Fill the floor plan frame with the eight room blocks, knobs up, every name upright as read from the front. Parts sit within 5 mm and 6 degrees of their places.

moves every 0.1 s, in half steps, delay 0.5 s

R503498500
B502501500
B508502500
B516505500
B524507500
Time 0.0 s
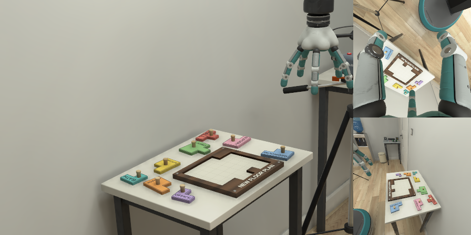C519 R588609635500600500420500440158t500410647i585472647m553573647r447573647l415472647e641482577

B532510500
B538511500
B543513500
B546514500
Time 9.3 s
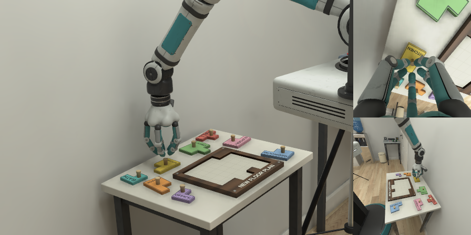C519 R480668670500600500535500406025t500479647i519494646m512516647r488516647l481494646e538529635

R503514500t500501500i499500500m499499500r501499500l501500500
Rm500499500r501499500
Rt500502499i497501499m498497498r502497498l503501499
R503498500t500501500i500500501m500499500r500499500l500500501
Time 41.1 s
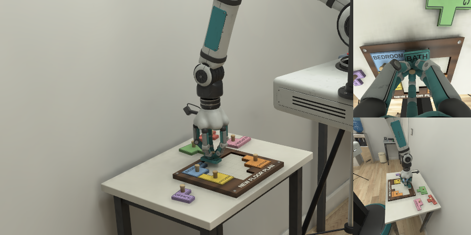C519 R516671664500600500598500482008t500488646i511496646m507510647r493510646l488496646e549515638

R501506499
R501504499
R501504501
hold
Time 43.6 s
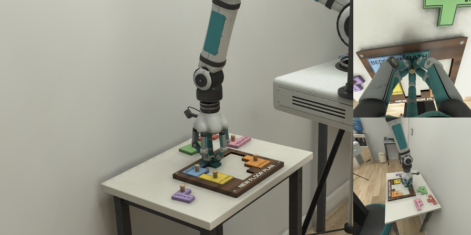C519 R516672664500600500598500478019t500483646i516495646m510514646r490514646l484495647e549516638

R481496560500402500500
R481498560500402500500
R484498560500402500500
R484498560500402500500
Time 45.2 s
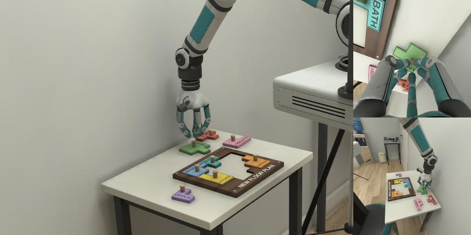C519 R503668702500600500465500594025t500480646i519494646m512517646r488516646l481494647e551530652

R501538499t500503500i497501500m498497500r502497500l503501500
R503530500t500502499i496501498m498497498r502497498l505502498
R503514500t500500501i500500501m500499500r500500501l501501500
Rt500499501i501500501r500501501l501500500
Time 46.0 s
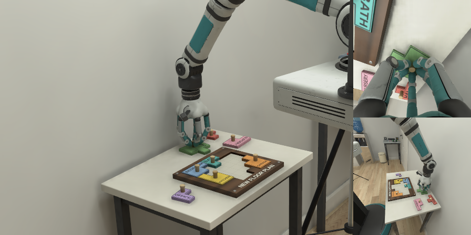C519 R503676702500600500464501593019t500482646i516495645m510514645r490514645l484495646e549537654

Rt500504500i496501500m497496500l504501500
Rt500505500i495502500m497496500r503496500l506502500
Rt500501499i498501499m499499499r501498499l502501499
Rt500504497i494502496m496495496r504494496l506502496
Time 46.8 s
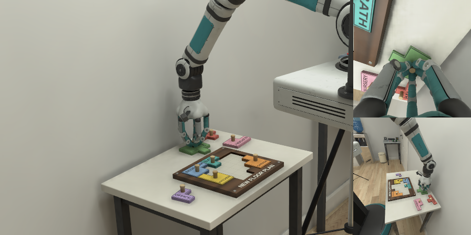C519 R503676702500600500464500593012t500487647i513496648m509512648r492511648l488496648e549536654

hold
hold
R501476499
R504452496501498501500
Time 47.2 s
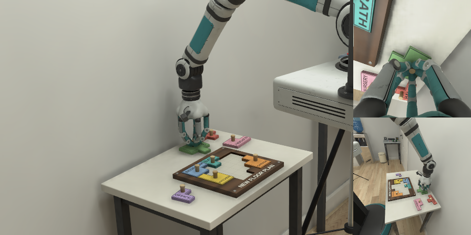C519 R503676702500600500464500593009t500488646i512496646m508510646r493510646l489496646e549537654

R510426484501488501500
R521414467500474500500
R530434443499454499500
R541466423499436499500
R546488416500430500500
R546494416500428500500
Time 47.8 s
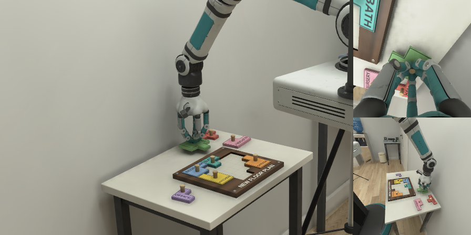C519 R503669702500600500463500593009t500488646i512496646m508510646r493510646l489496646e551528651

R547498415499428499500
R547498415499428499500
R545498413500428500500
R545500413500428500500
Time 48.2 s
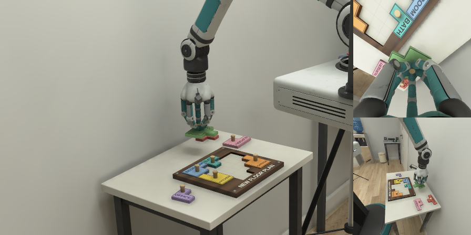C519 R510658688500600500431500572009t500488646i512496646m508510646r493510646l489496646e555513643

R547502415499428499500
R546508419499430499500
R540530427500438500500
R533550440500450500500
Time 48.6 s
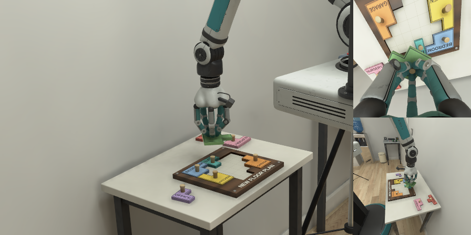C519 R519657670500600500403500525009t500488646i512496646m508510646r493510646l489496646e557505636

R521552464497472500500
R510542487497490500500
R504526499500498500500
R503510500
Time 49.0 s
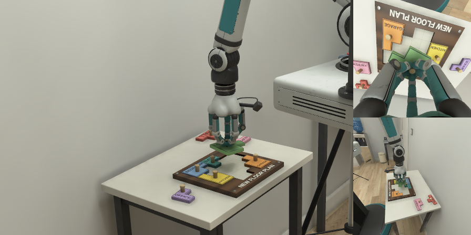C519 R529659651500600500404500473009t500488646i512496646m508510646r493510646l489496646e556502630

hold
hold
R501500501500504500500
R501500501500508500500i492503496l509502495
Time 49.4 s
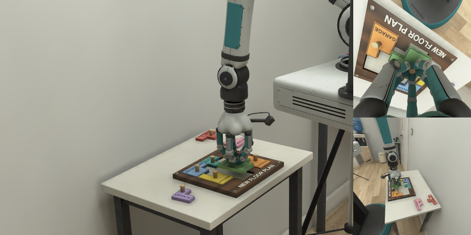C519 R532670645500600500411500455009t500488646i512496646m508510646r493510646l489496646e551508632

R503502500
R503504500
R503506500
R501508499
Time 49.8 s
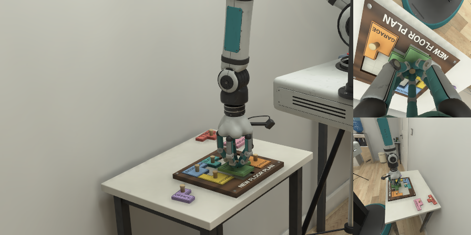C519 R532671645500600500411500455009t500488646i512496646m508510646r493510646l489496646e551508632

R501508499
R503506500
R504506499
R503506497
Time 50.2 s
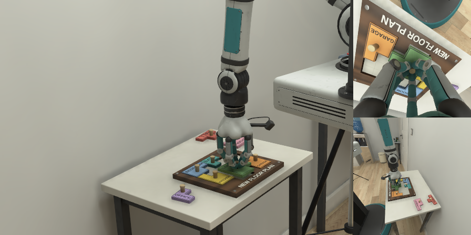C519 R532672645500600500409500458009t500488646i512496646m508510646r493510646l489496646e550510633

R503502497
hold
R504498499
hold
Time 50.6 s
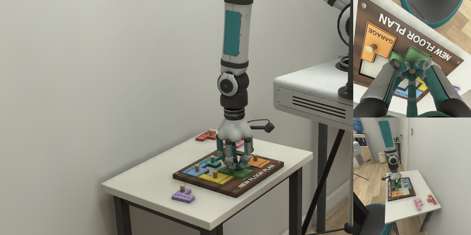C519 R532674645500600500409500458009t500488646i512496646m508510646r493509646l489496646e549511633

hold
hold
Rt500503499i496501498m498497499r502497499l504502498
Rt500499500i499500500m500499500r500499500l501500500
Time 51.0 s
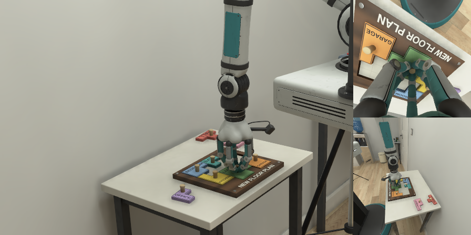C519 R532674645500600500409500458009t500488646i512496646m508510646r493509646l489496646e549512633

Ri501500500m500501500r500501500l499500500
R501500499r500500499
Rt500499499i501500499m500501499r500501499l499500499
Rt500499500m501501500r499501500
Rt500497500i503499500m502502500r498503500l497499500
Rr498502500
Rl497499500
Rm501501500r499501500
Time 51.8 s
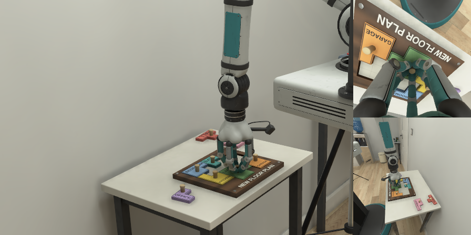C519 R532674644500600500409500458012t500486646i514495646m508511646r492511646l487496646e548512633

R503488500t500499500i501500500m501501500
R503468500r499501500
R502448516501496501500t500497501i503499501m502503501r498503501l497499501
R495436545501486501500
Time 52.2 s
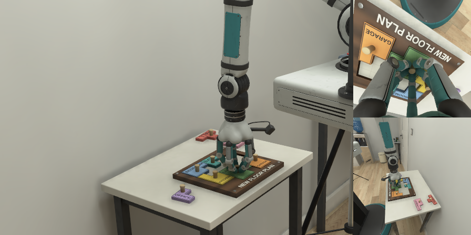C519 R532674644500600500409500458017t500483646i516495646m510513646r491513646l485495646e548512633

R490446574500474500500i502499500
R486470595499466499500t500499500
R484490608499464499500l499500500
R483498612500462500500
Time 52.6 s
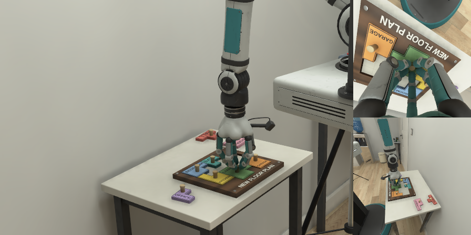C519 R532670645500600500409500458019t500482646i517494646m511514646r490514646l484494646e550509632

R483498609501462501500
R483498609501462501500
R485498611501462501500
R485498611500462500500
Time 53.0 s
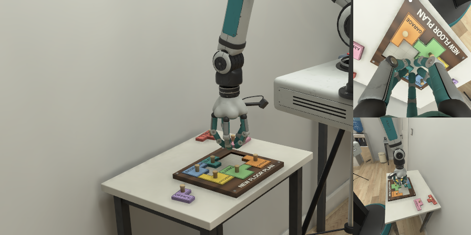C519 R529661662500600500420500440024t500480647i519494647m512516647r488516647l481494647e558504635

R483498609501462499500
R483498609503462500500
R483504606501462501500
R484512605501464501500
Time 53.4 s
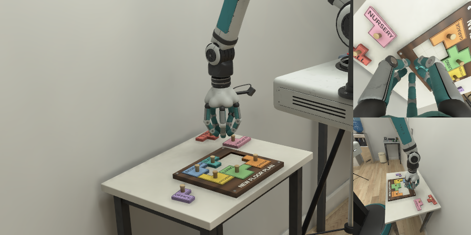C519 R525661690500600499443499418024t500480647i519493647m512516647r488516647l481494647e561513648

R488522584501472501500
R492530548501482501500
R497526520
R501512504
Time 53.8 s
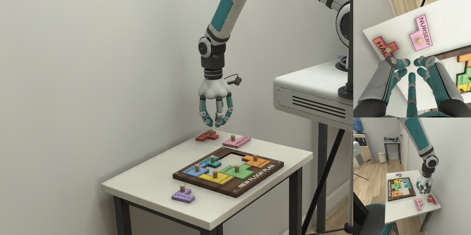C519 R521661711500600500466500406024t500480647i519493647m512516647r488516647l481494647e561521655

hold
hold
hold
hold
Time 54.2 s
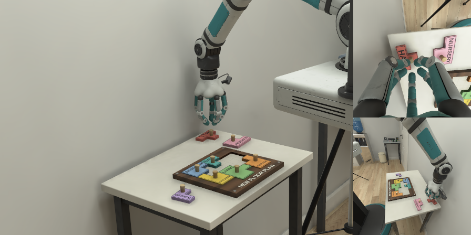C519 R518667726500600499484499401024t500480647i519493647m512516647r488516647l481494647e561535662

hold
R501498499
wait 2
R500516500
R500534500t500502500i499501500m498498500r501499500l502501500
R501538499t500501499m499499499r501499499l502501499
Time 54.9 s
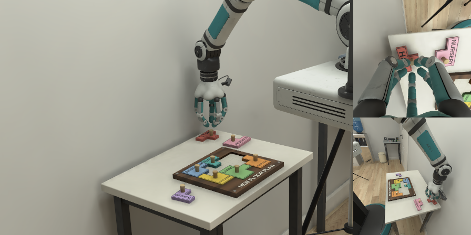C519 R518668726500600500483500401024t500480647i519493647m512516647r488516647l481494647e561537663

R503528500t500505498i494502497m496495497r504495497l506502497
R501516499t500501500i499500500m499499500r501499500l501500500
Rt500499500
Rt500502499i496501498m498497498r502497498l504501498
Rt500500501i500500501m500500501r500500501l500500501
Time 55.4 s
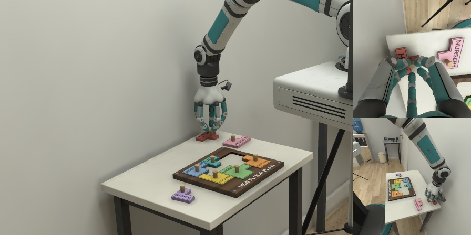C519 R518674726500600500483500401022t500481646i519494647m511515647r489515647l482494647e560542664

R503498500t500503501i497501501m498497501r502498501l503501501
Rt500503501
Rt500505500i496502500m497496500r503496500l505502500
Rt500505500i495502500m496495500r503496500l505502500
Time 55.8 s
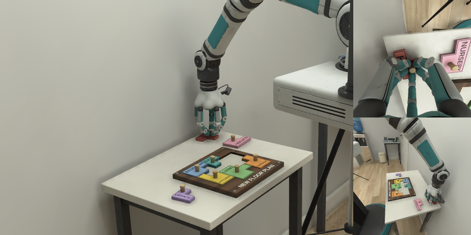C519 R518676726500600500483500401018t500482646i516495646m510513646r490513646l484495646e560544664

Rt500500499i495502500m499499500r502497500l501501500
Rt500503498i496501497m497496496r503496497l505501497
Rt500506496i492502494m494492493r505492494l509503494
Rt500507497i491503494m494491494r506492494l510503494
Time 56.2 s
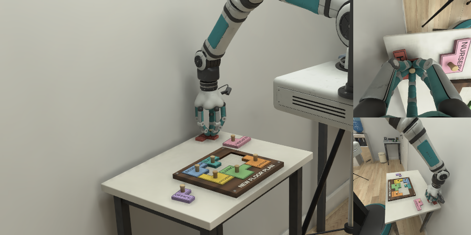C519 R518676726500600500483500401012t500486647i514496647m508511647r492512647l487496647e560544664

Ri492503495m494492495r505493495
hold
hold
R503476500
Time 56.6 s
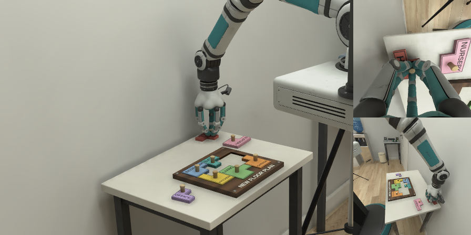C519 R518676726500600500483500401009t500487646i512496647m507510647r493510647l488496647e560544664

R503450497500502500500
R501424487500516500500
R501414470500534500500
R499434452500560500500
R498466436500582500500
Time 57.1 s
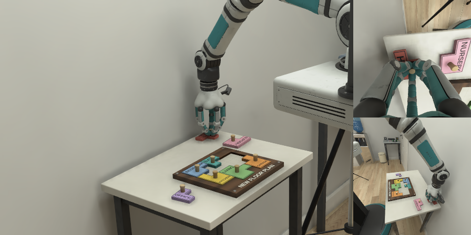C519 R518676726500600500483500401008t500488646i512496646m507509647r493510646l489496647e560542664

R496488429500592500500
R496496429500594500500
R496498429497594500500
R499498429497594500500
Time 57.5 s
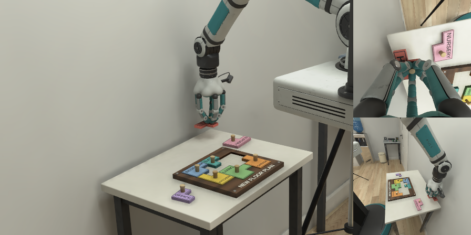C519 R518660722500600500465500406008t500488646i512496646m507509647r493510646l489496647e561527659

R499498429500594500500
R499498429500594500500
R496498429499596501500
R496498429499596501500
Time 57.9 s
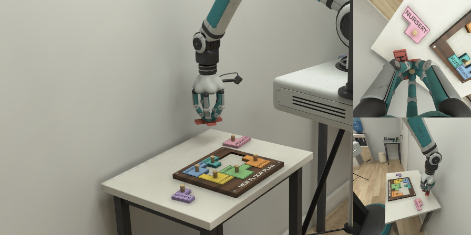C519 R517658707500600501414500450008t500488646i512496646m507509647r493510646l489496647e560519652

R498498431500592500500
R499498432500590500500
R499498432499590501500
R498498434499590501500
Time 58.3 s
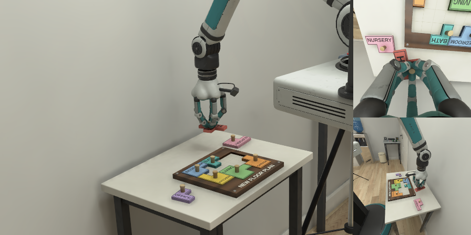C519 R516658693500600501400500509008t500488646i512496646m507509647r493510646l489496647e558514647

R498500434499590501500
R498504434499590501500
R501522439500582500500
R501546448500570500500
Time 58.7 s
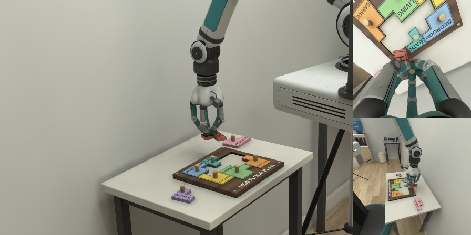C519 R515658676500600501436500577008t500488646i512496646m507509647r493510646l489496647e556508638

R501554465499546501500
R500546486499522501500
R501530499
R504514499
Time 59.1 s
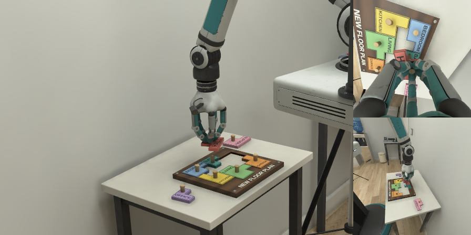C519 R514659662500600500498500600008t500488646i512496646m507509646r493510646l489496647e552507632

hold
R503498500i492502495m495493495
hold
hold
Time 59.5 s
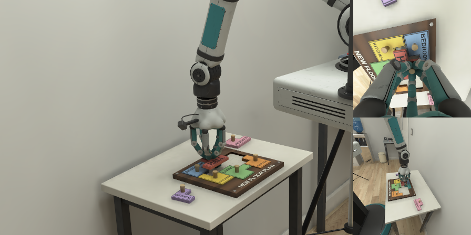C519 R513670656500600500527500596008t500488646i512496646m507509646r493510646l489496647e547514633

R503500500500496500500
R503500500500494500500
R503502500
R503504500
